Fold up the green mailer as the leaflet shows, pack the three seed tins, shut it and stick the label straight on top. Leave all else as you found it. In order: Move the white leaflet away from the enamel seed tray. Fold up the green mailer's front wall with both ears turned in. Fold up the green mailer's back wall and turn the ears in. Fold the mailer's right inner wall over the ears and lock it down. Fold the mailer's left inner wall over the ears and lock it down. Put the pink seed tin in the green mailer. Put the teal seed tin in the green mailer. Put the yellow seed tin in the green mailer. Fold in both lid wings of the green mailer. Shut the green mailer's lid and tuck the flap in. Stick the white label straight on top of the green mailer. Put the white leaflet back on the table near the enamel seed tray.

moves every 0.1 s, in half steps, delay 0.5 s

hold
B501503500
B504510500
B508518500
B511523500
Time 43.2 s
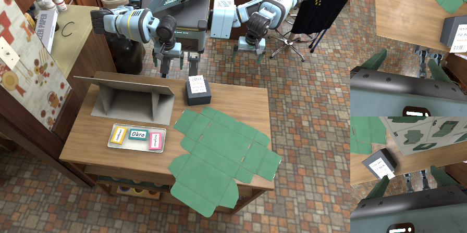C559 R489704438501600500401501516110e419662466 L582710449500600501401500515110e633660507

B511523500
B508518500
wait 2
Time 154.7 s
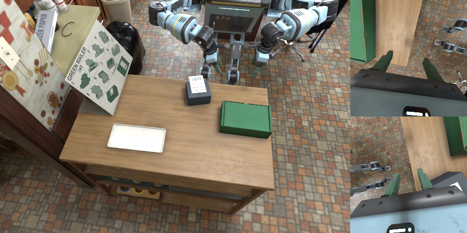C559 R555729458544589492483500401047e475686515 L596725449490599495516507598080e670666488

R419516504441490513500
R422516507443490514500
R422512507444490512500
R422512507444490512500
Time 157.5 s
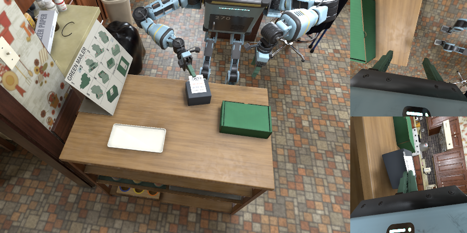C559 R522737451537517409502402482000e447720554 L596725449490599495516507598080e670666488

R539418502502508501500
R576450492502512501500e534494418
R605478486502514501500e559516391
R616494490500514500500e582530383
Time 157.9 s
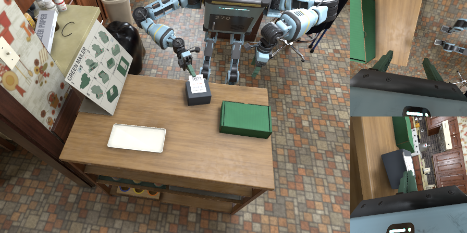C559 R522735451537518409502402482000e447718554 L596725449490599495516507598080e670666488

R622500504500516500500e596534385
R621500521500516500500e610534394
R617498536500516500500e621530406
R610500549500516500500e627528420
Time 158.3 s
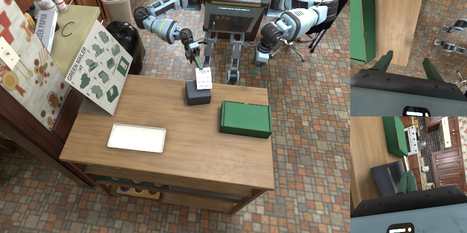C559 R536722450530519406501402481000e453715539 L596725449490599495516507598080e670666488

R599500558500516500500e629524435
R582500559500514500500e619520453
R548500540500510500500e577512474
hold
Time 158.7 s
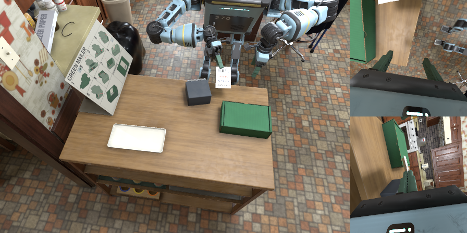C559 R562722453519519404499402481000e476722517 L596725449490599495516507598080e670666488

hold
hold
hold
hold
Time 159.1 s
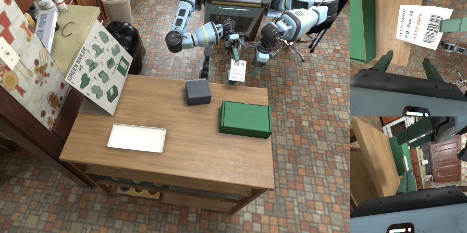C559 R579722464511519402497402481000e496726507 L596725449490599495516507598080e670666488

R501500498
hold
hold
hold
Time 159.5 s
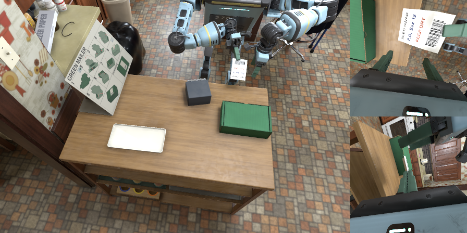C559 R579722465509519402497402481000e500727506 L596725449490599495516507598080e670666488

Re497484495
R502502501e495458488
Re495438484
Re497432484
R498500499500500500500e498432487
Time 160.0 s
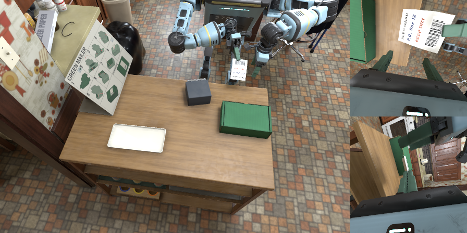C559 R579722464509519402497402481000e500727506 L596725449490599495516507598080e670666488

Re501430490
R500500500e509430492
Re508432494
Re509442497
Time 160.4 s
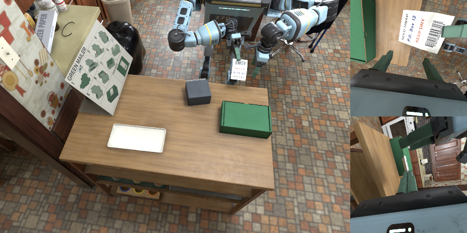C559 R579722464509518402497402481000e499715503 L596725449490599495516507598080e670666488

hold
hold
hold
hold
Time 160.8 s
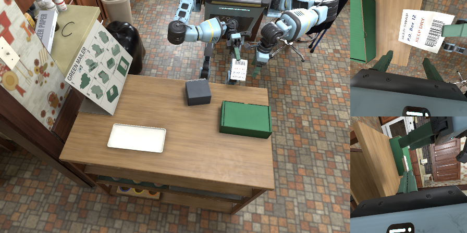C559 R579722464509518402496402482000e500704501 L596725449490599495516507598080e670666488

B505501500
B515502500
B528503500
B540505500
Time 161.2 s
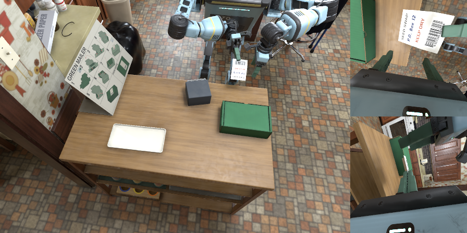C559 R579722464510518402496402481000e501697501 L596725449490599495516507598080e670666488

B550507500
B558507500
B562508499
B563508499
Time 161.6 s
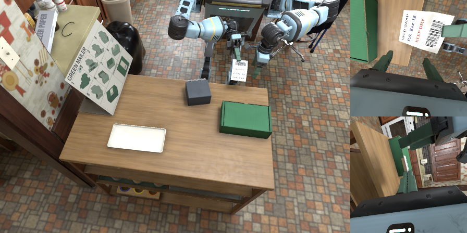C559 R579722459510518402497402482000e501697495 L596724444490599494516507598080e670666482

B560508500
B555507500
B547506500
B537505500
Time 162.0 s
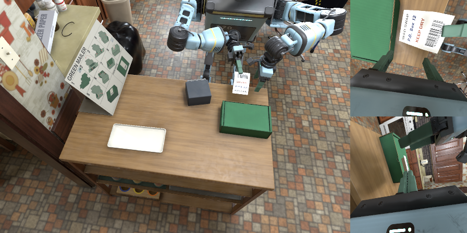C559 R579722438509518402497402481000e500697478 L596725423490599495516507598080e669666465

B526503500
B513501500
hold
hold
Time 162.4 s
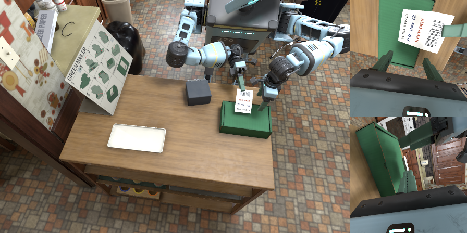C559 R577723409509519402497402481000e499697447 L594725394490599495516507598080e668666434

hold
hold
hold
hold
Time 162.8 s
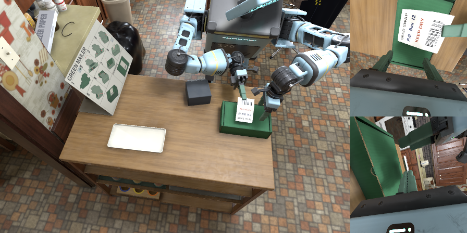C559 R577723402509519402496402481000e499697439 L594725387490599495516506598080e668666426

hold
R499520502
R499540502
R500548500
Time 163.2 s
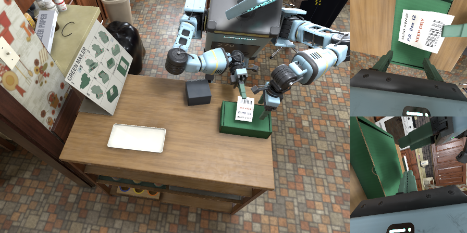C559 R577722403509518402496402481000e499697440 L594725388490599495516507598080e668666427

R502546501
R502540501e509520499
R500534500
R500518500
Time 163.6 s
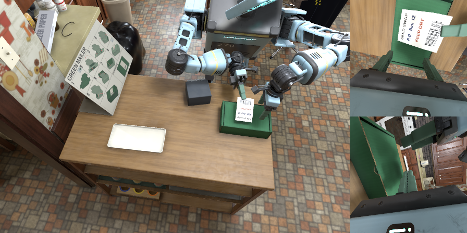C559 R577725403509519402497402481000e499698440 L594725388490599495516507598080e668666427

hold
hold
hold
hold
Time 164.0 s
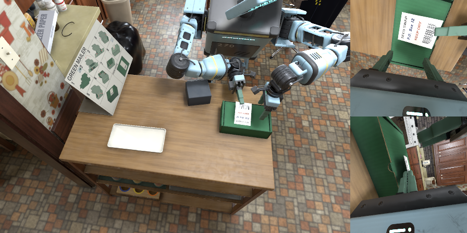C559 R577735403509518402497402481000e500704439 L594725388490599495516507598080e668666427

R499500502
hold
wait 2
R498500499 L480506492500500500460
L459514483500500500460
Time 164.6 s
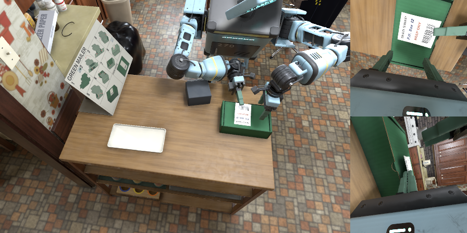C559 R577736403509518402497402481000e500705439 L594725388490599495516507598080e668666427

L448518480500500500460
R498500499 L450516478499500502460
L452516479499500502460
R501500498 L452516479499500502470e449508490
R499502497 L452520481
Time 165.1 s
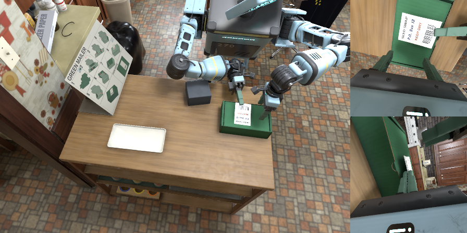C559 R577736403509518402497402481000e500705439 L593725387490599495516507598073e666667426

L457524483
L471538487
R500500500 L486546491
L497540497
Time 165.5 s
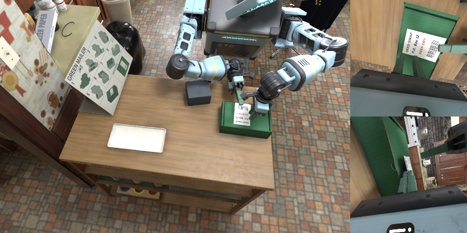C559 R577736403509518402497402481000e500705439 L582729383489599495516507598015e655670423

L500528500
L500518500
R500500500500502500510 L500514500
R500498500500502500508 L500516500
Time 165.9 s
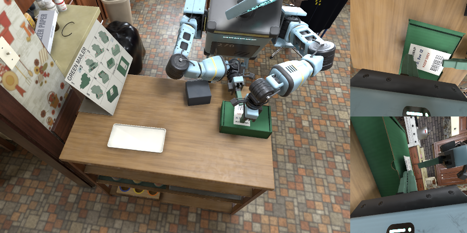C559 R576736403509518402496402481000e500705440 L573735379489599495516507598000e646673421

R500496500
R500496500
L500516500502500501500
hold
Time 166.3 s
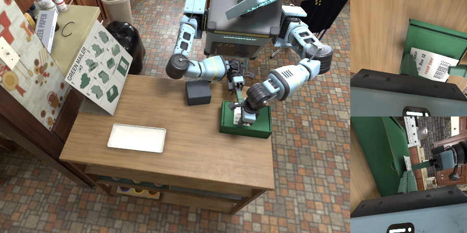C559 R576736403509518402496402481003e500705440 L572740379489599494516507598000e645677420

hold
hold
hold
hold
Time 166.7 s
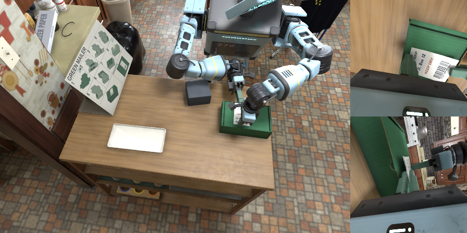C559 R576735403509518402496402481006e500705439 L572740379489599494516508598000e645677420

hold
R499502497
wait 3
R498498520
R498496541502500501500 L500514500
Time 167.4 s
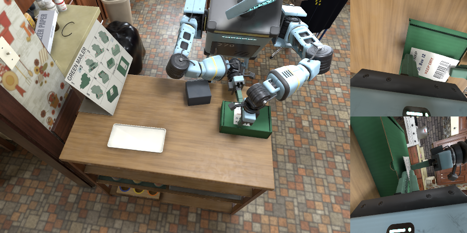C559 R576735403508518402496402481006e500705439 L572740379488599494516508598000e645677420

R507500538510506501500
R518508524516512501500
R522512517520516502500e551514491
R521516515520514502500e548514494 L500512500e498498499
R512528502513510500500e528518498
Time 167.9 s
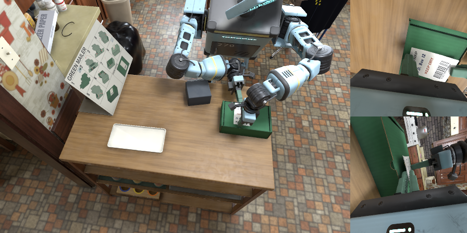C559 R576735406509518402496402481006e500705439 L572740379488599494516507598000e645677420

R503538490504504499500 L501512503
R499528491 L502512515
L505512531
L507514544
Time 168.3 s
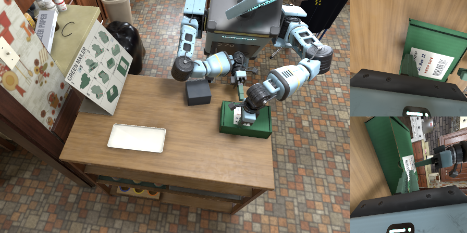C559 R579736411501528404496404472006e507708438 L572740379488599494516507598000e645677420

L507514546
L507514546
R498502493 L507516546e517488505
L507516546e513490504
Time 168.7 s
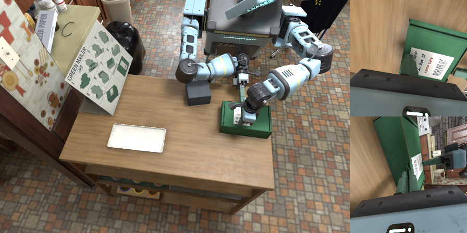C559 R581742411497534406494406467006e511711438 L572740379488599494516508598000e646676420

L508516549
L508516549
L507516550
L507516550
